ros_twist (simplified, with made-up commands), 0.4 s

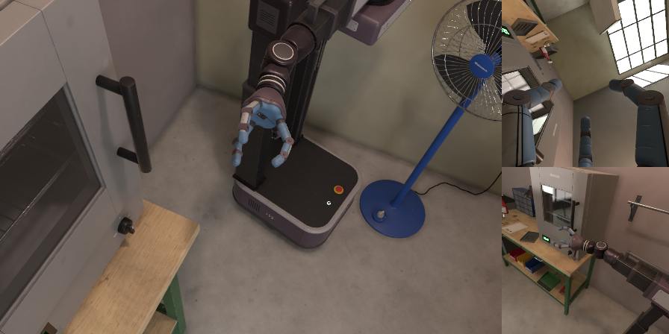R 168 -783 1423, 39 -92 -6, 58 19 79, 81, tips 0 -49 147, 42 24 147, -42 24 147. Camera 425 -1223 2117, -28 49 -83, 80 59 7

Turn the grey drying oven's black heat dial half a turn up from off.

twist: {linear: {x: -0.064, y: -0.123, z: 0.033}, angular: {x: -0.01, y: -0.80, z: -0.90}}
gripper: {position: 0.081}
thumb: {thumb_x: 0.000, thumb_y: 0.000, thumb_z: 0.000}
index: {index_x: 0.000, index_y: 0.000, index_z: 0.000}
middle: {middle_x: 0.000, middle_y: 0.000, middle_z: 0.000}
